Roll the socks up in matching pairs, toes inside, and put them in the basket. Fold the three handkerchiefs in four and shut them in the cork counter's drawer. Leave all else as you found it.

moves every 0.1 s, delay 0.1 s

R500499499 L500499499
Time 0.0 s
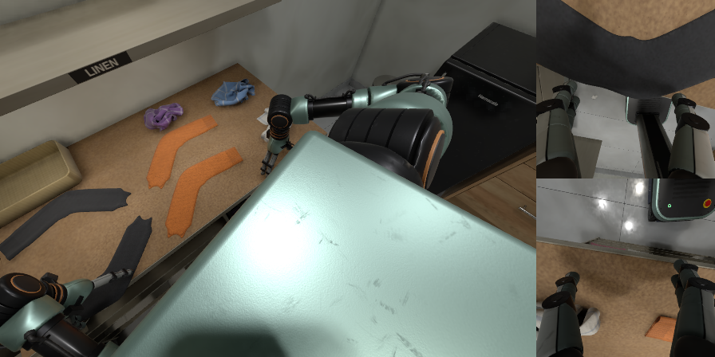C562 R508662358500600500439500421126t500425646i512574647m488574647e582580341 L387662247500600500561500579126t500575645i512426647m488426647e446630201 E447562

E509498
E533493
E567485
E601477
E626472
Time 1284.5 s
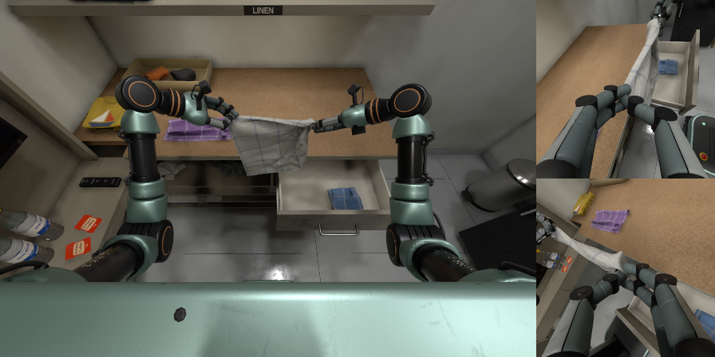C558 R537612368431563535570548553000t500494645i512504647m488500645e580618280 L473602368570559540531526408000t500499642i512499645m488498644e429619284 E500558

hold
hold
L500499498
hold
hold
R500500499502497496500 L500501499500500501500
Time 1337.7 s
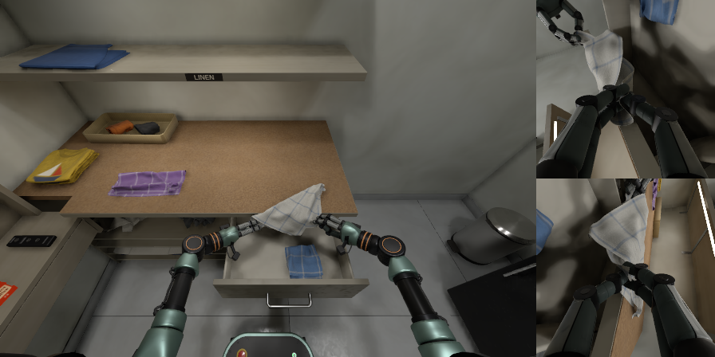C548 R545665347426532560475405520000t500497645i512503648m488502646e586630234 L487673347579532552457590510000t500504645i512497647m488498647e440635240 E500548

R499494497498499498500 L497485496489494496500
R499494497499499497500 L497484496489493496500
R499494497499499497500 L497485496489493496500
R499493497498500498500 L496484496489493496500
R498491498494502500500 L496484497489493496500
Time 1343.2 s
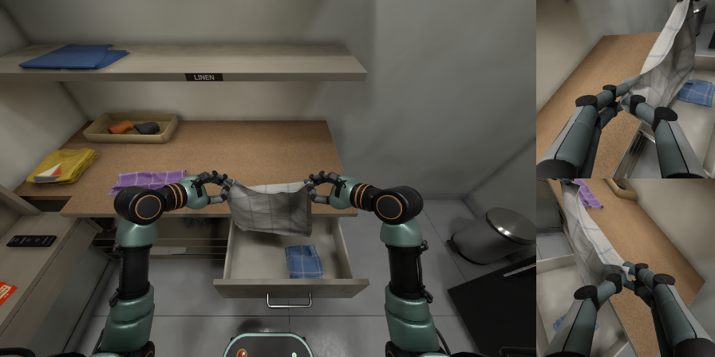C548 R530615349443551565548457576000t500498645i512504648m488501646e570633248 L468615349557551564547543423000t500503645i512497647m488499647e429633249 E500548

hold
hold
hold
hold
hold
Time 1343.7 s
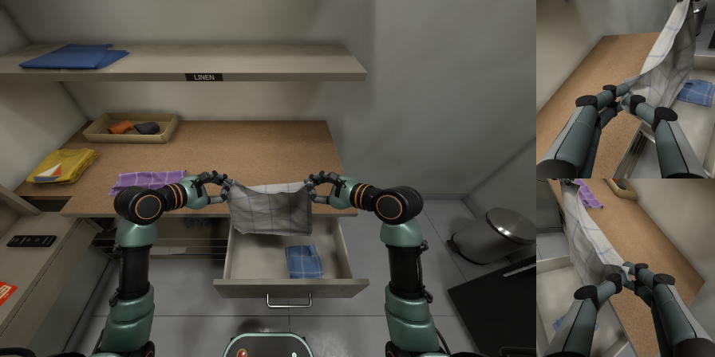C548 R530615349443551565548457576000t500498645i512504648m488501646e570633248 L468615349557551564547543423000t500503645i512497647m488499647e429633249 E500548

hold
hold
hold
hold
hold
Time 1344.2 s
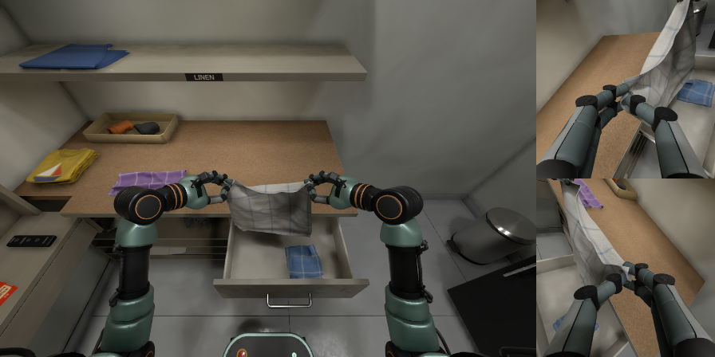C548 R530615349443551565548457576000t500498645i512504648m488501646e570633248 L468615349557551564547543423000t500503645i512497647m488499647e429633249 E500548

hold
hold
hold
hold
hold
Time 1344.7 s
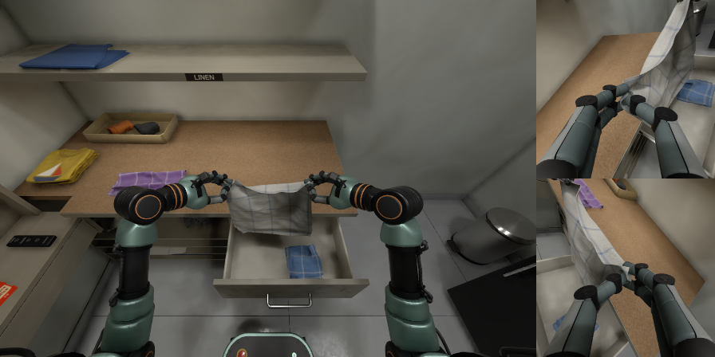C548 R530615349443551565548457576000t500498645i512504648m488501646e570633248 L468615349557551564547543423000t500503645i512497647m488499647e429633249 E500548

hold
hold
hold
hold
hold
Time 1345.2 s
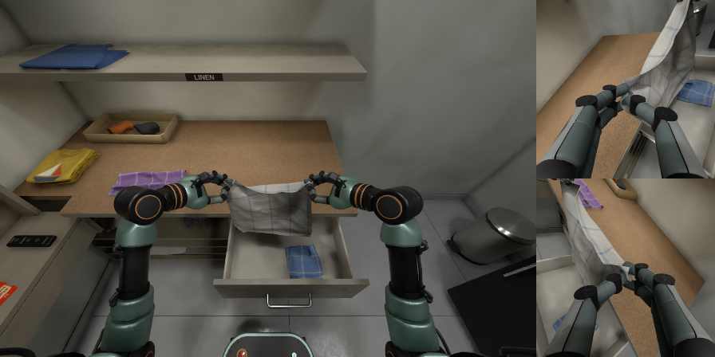C548 R530615349443551565548457576000t500498645i512504648m488501646e570633248 L468615349557551564547543423000t500503645i512497647m488499647e429633249 E500548

hold
hold
R501497499 L499497500
R502495500 L498495500
R502494501 L498495500
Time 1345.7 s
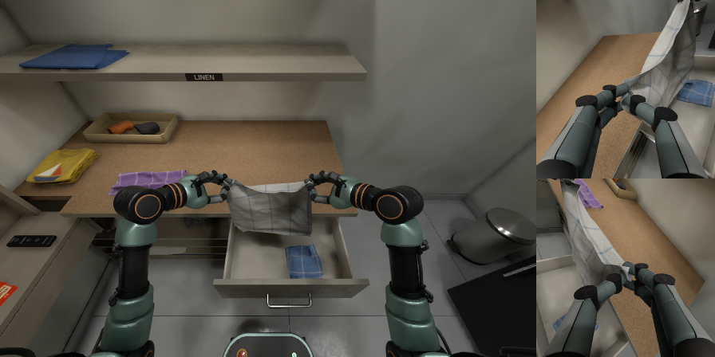C548 R530615349443551565548457576000t500498645i512504648m488501646e570633248 L468614349557551564547544424000t500503645i512497647m488499647e428633249 E500548

R502495501 L498495500
R502495500 L497494501
R503494500 L497494501
R503494500 L497495501
R502495500 L498495500
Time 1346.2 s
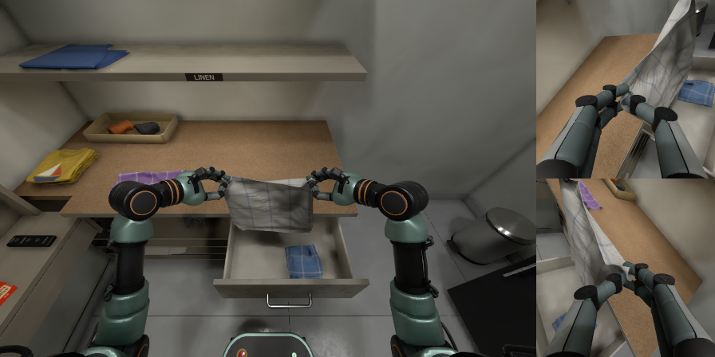C548 R531612350443551565548457576000t500498645i512504648m488501646e573632250 L467612350557551564547543423000t500503645i512497647m488499647e425633251 E500548

R501497500
hold
hold
hold
hold
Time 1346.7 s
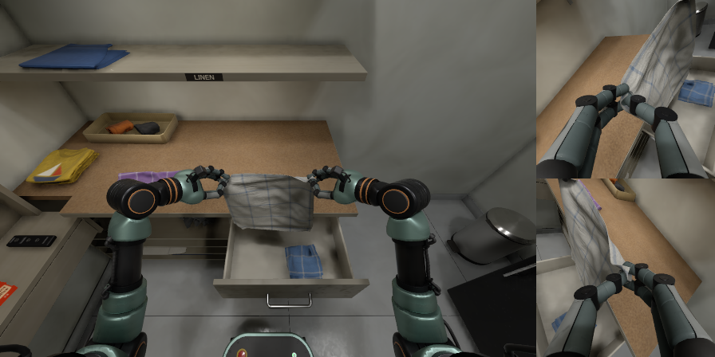C548 R532612350443551565548457576000t500498645i512504648m488501646e574632251 L466611350557551564547543423000t500503645i512497647m488499647e424632252 E500548

hold
hold
hold
hold
hold
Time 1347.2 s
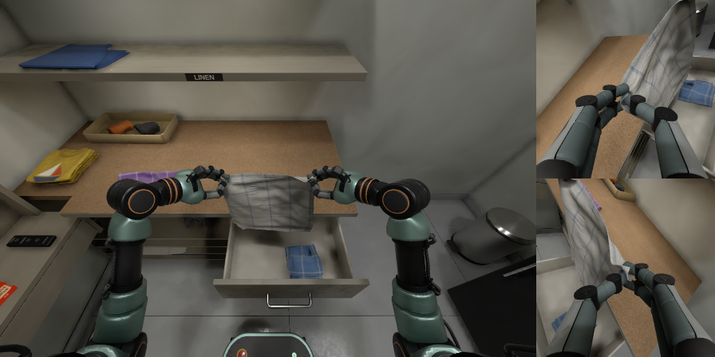C548 R532612350443551565548457576000t500498645i512504648m488501646e574632251 L466611350557551564547543423000t500503645i512497647m488499647e424632252 E500548

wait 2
B500497500
B500487500
B501473500
B502459500
B502448500
R506500499 B502440500
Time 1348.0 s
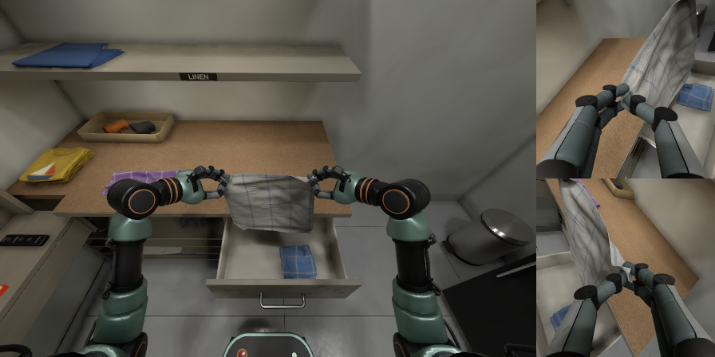C548 R533611350443551565548457576000t500498645i512504648m488501646e580632251 L467611350557551564548543423000t500503645i512497647m488499647e430632252 E500548

B502436500
B502436500
L499499499 B502441500
B502448499
B502457499
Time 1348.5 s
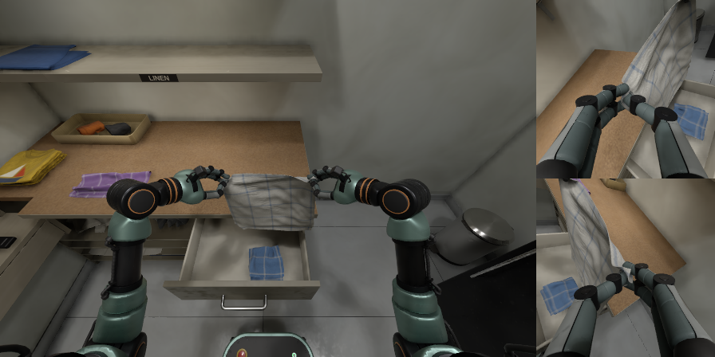C548 R531612350443551565548457576000t500498645i512504648m488501646e574632251 L466611350557551564547544423000t500503645i512497647m488499647e423632252 E500548

B501469500
B501484500
hold
R495498499
hold
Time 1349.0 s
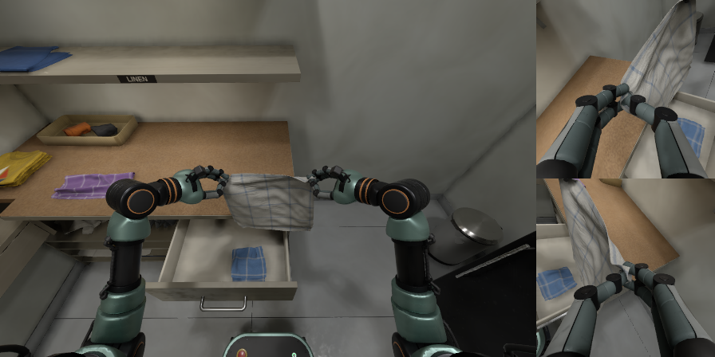C548 R531612350443551564548457576000t500498645i512504648m488501646e572632251 L465611350557551564547544424000t500503645i512497647m488499647e421632252 E500548

hold
hold
hold
hold
hold
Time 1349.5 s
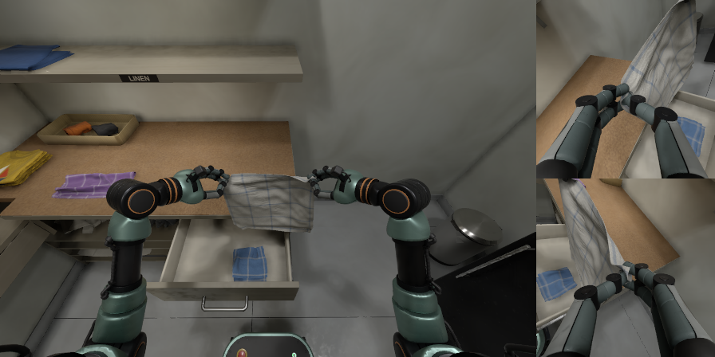C548 R532612350443551565548457576000t500498645i512504648m488501646e574632251 L466611350557551564547544423000t500503645i512497647m488499647e423632252 E500548

hold
hold
hold
hold
hold
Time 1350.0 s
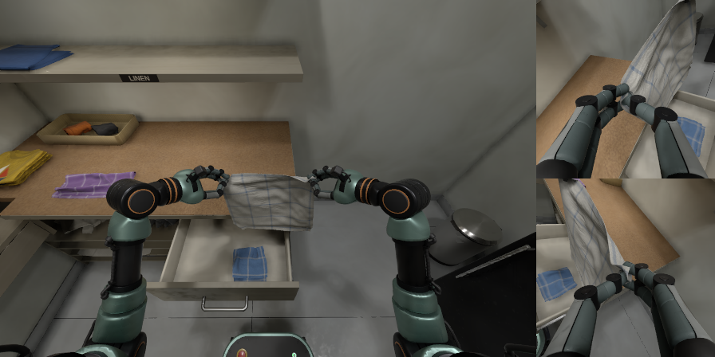C548 R532612350443551565548457576000t500498645i512504648m488501646e575632251 L466611350557551564547543423000t500503645i512497647m488499647e424632252 E500548

hold
hold
hold
R500502505 L500502505
R500504510499499499500 L500504510499501501500
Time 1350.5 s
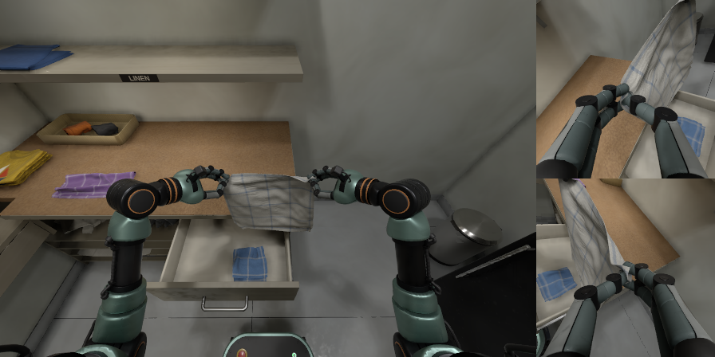C548 R532612350443551565548457576000t500498645i512504648m488501646e575632251 L466611350557551564547543423000t500503645i512497647m488499647e424632252 E500548

R500505514 L500506514498501501500
R499506514498499499500 L500506514498501501500
R499505513499499499500 L500506513499501501500
R499505512499499498500 L500505512499501501500
R500505512499499498500 L500505512499501501500
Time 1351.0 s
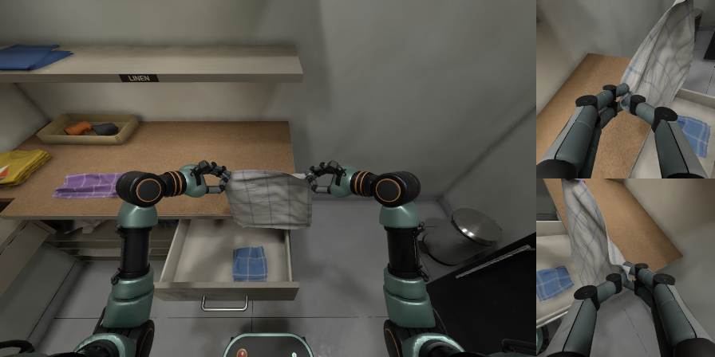C548 R532615357443554562545458578000t500498645i512504648m488501646e570631258 L466615358557554562545542421000t500503645i512497647m488499647e427631259 E500548

R500506513498499499500 L500506512498501501500
R500507514499499499500 L500508514498501502500
R500509515499499498500 L500509515499501502500
R500510515499499498500 L500509515499502502500
R500510515498498499500 L499510514
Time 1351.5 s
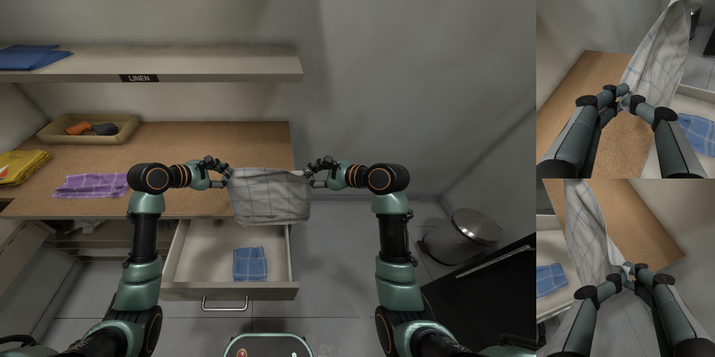C548 R531619364443556560543458580000t500498645i512504648m488501646e568630263 L466619365557557559542542419000t500503645i512497647m488499647e429630264 E500548

R500510514498498499500 L499510514499501501500
R500510514499499498500 L500511514498501502500
R500510515499499498500 L500510515498501502500
R500510515499499498500 L500510515499501502500
R501510515499499498500 L500510515499501502500
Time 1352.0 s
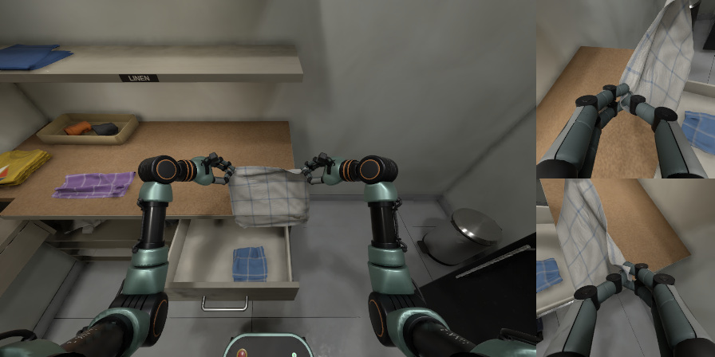C548 R531625372443560556539459583000t500498645i512504648m488501646e566628269 L466625373557560556539540417000t500503645i512497647m488499647e431628270 E500548

R500510515499499498500 L500510515499501502500
R500510515499499499500 L500509515499501501500
R500510515498499499500 L500510515499501501500
R500510513 L500510513499501502500
R500509513500500498500 L500510512
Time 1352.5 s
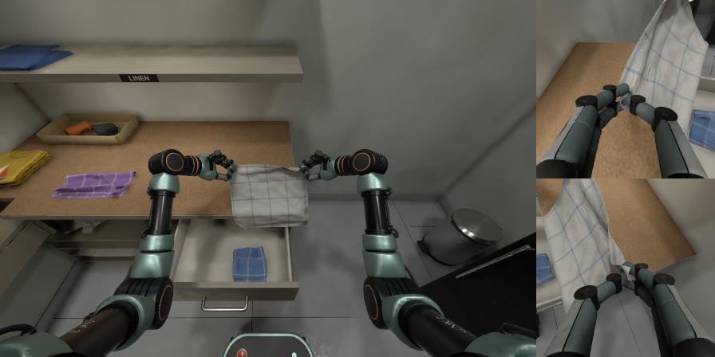C548 R531631382443563553536461585000t500498645i512504648m488501646e564624277 L467632382557563553535539415000t500503645i512497647m488499647e433624277 E500548

R500510512500500498500 L500510512500500501500
R500509512 L500509512499500501500
R500510512500500499500 L500509512499500502500
R500510512500500499500 L500510513
R500510512499500498500 L500510512500500501500
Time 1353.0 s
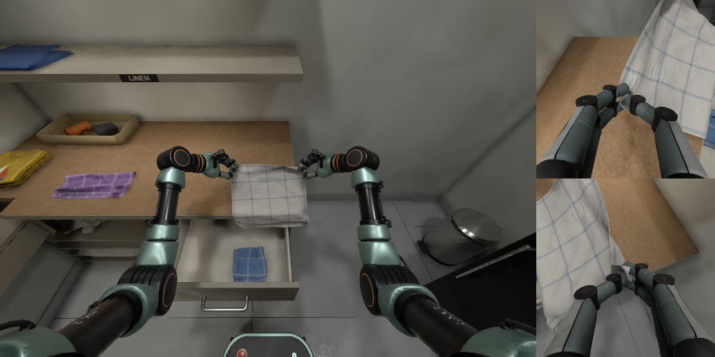C548 R531637389444564552534460585000t500498645i512504648m488501646e563621282 L467637389556565552534539415000t500503645i512497647m488499647e435621282 E500548

R500509512 L499509512500501501500
R500509512 L499509512500501502500
R500509512500500499500 L500510512
R500510512500499498500 L501510512500500501500
R501509512 L500510512499500501500
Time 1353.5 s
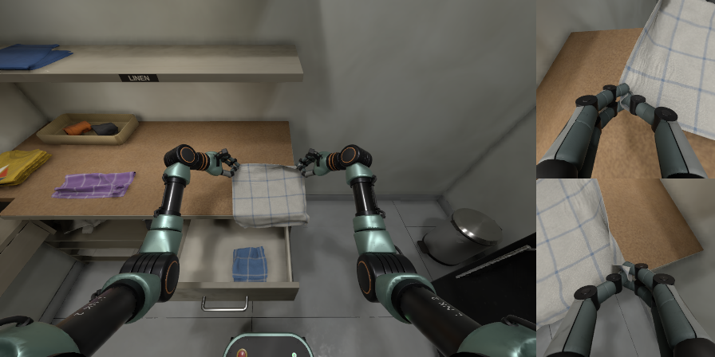C548 R531643396446566551533461586000t500498645i512504648m488501646e562617287 L467643396555566551532540414000t500503645i512497647m488499647e436617288 E500548

R500510512500500499500 L499509512499500502500
R500509512499500499500 L500509512
R500510512499500498500 L500510512500500501500
R500508511 L500509511500500501500
R500505507500500499500 L500505507
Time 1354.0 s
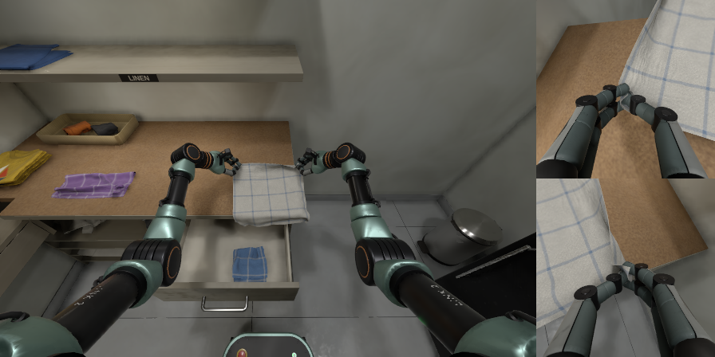C548 R532648402446568550532461586000t500498645i512504648m488501646e561613292 L466649402554568550531539413000t500503645i512497647m488499647e436613293 E500548

L500501501500500501500
hold
hold
R500499498
hold
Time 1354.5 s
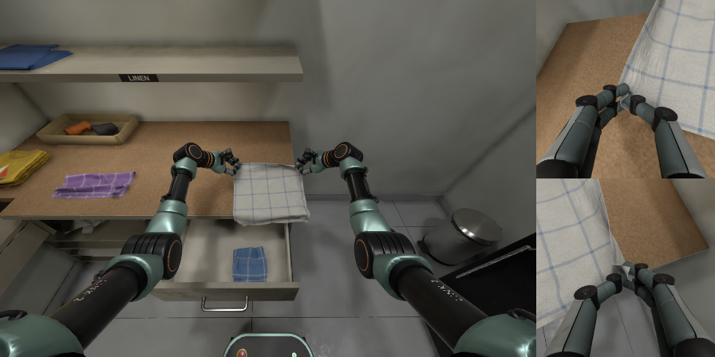C548 R532650404447568550531461586000t500498645i512504648m488501646e561611294 L466650404553568550531540413000t500503645i512497647m488499647e437611295 E500548

hold
L500498499
hold
hold
hold
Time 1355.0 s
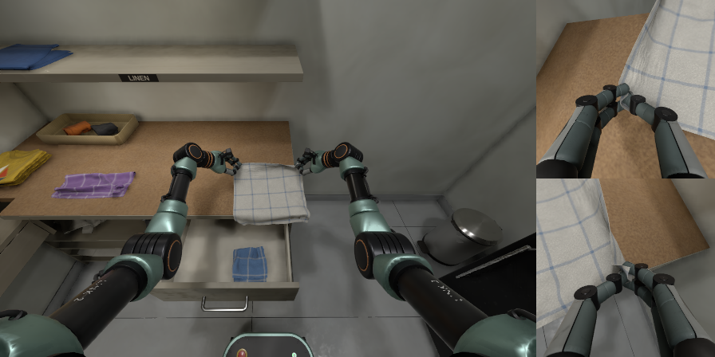C548 R532650404447568550531461586000t500498645i512504648m488501646e561611294 L466650404553568550531539413000t500503645i512497647m488499647e437611295 E500548

hold
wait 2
R500496494502496498500 L500496493501504502500
R501493488503492497500 L500493487503508503500
R501492485503490496500 L500492484504510504500
R501491485503489496500 L501491484504511504500
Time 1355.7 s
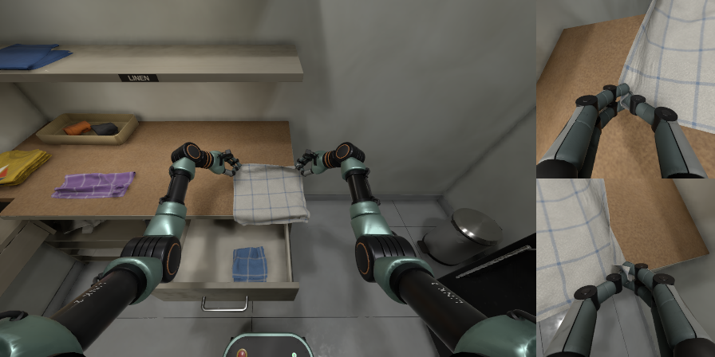C548 R532649401445569548524458587000t500498645i512504648m488502646e561612293 L467649401555569548523542412000t500503645i512497647m488498647e436612293 E500548

R501492485504490496500 L501492485503510504500
R502492486504490496500 L501492485503510504500
R501491486503490496500 L501492484503510504500
R501491486503490497500 L500492484504510504500
R500494485504494498500 L500493484504506502500
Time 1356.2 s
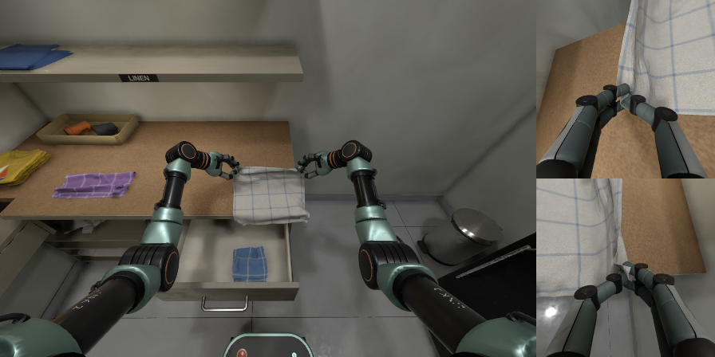C548 R532645394442570542504451587000t500498645i512503648m488502646e563615290 L467645393558570542504549413000t500503645i512497647m488498647e435615290 E500548

R501496484504498499500 L501495484504502501500
R501496483504500499500 L501496483504500501500
R501495484504500499500 L501496482504500501500
R501496485504500500500 L501496483504500500500
R501497485504500500500 L501497484504500500500
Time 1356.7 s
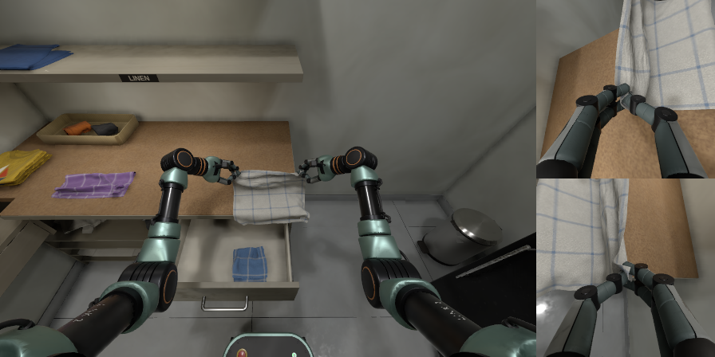C548 R532643386442568545500445583000t500498645i512503648m488502646e564620283 L467643385558568545500555417000t500503645i512497647m488498647e434621282 E500548

R501497485504500500500 L501496484504500500500
R501497485505500500500 L501497483504500500500
R501498484505500500500 L501499483505500500500
R501500485504500500500 L502501483505500500500
R501502485504500500500 L502502483504500500500
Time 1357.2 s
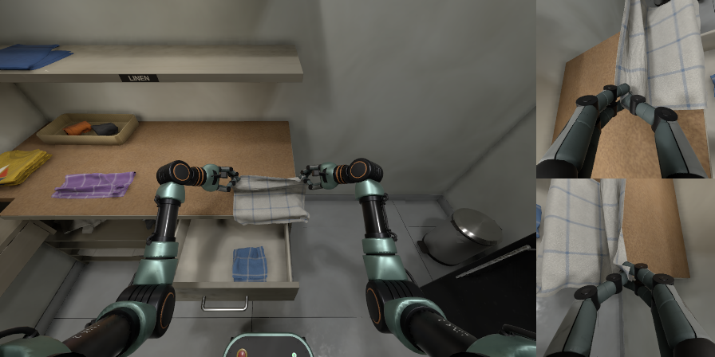C548 R533642379442564551500438579000t500498645i512503648m488502646e566626274 L468642377557564550500562421000t500503645i512498647m488498647e434627272 E500548

R501502485504500500500 L501502484504500500500
R501502485504500500500 L501502484504500500500
R501502485504500500500 L501502483504500500500
R502502485505500500500 L501502483504501500500
R502503485505500500500 L501502484505501500500
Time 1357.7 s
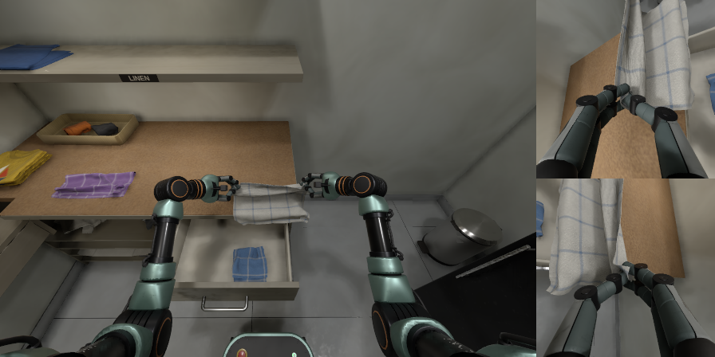C548 R534643371443560556500432573000t500498645i512503648m488502646e568630262 L469644368558560555500568426000t500503645i512498647m488498647e434632260 E500548

R501504486504500500500 L501504485505500500500
R501506487504500500500 L501506485504500500500
R501507488504500500500 L501507486503500500500
R501508487504500500500 L501508487503500500500
R501507487503500500500 L501507487504500500500
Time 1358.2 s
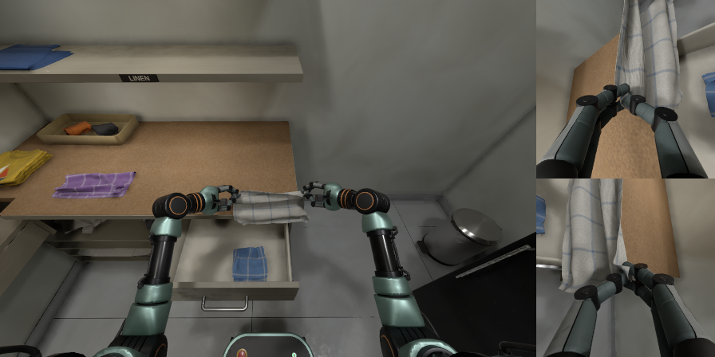C548 R534646365443556560500427569000t500498645i512503648m488502646e569632254 L469646362558557559500572431000t500503645i512498647m488498647e434634251 E500548

R501508487503500500500 L501508486504500500500
R501507488504500500500 L501508486504500500500
R501507488504500500500 L501507487504500500500
R501507490503500500500 L500507489503500500500
R501508492503500500500 L500508491503500500500
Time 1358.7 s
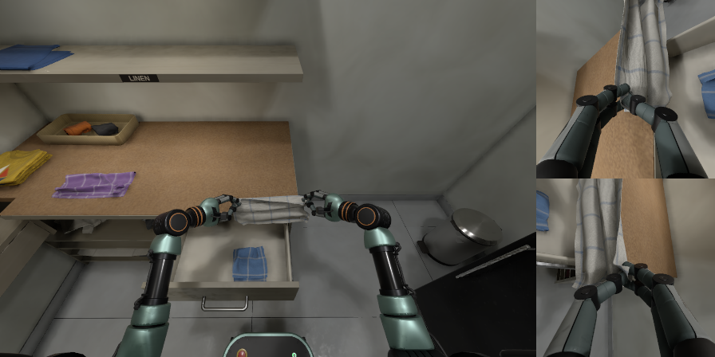C548 R535651359443553563500423564000t500498645i512503648m488501646e570633245 L470651356558553563500577436000t500503645i512498647m488498647e434635241 E500548

R500508493503500500500 L500508492
R500509493503500500500 L501509491502500500500
R501508493 L501508491503500500500
R501508492502500500500 L501508491503500500500
R501507492503500500500 L500508492503500500500
